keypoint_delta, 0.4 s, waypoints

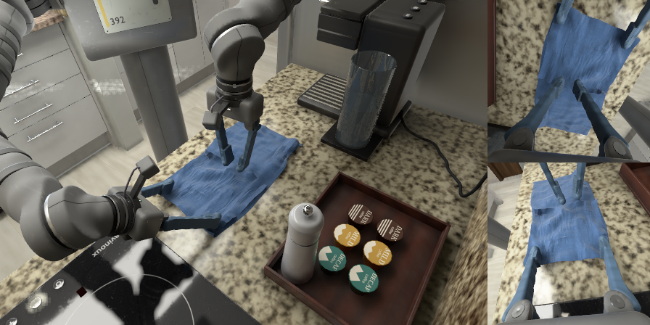R -129 502 374, 50 64 59, 76 0 -65, 123. L -37 468 457, -5 99 -9, -85 0 52, 19. Camera 521, -3 72 69, 100 4 0

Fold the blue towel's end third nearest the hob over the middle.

R500503500503501496496502502 L424517492503500504504500506
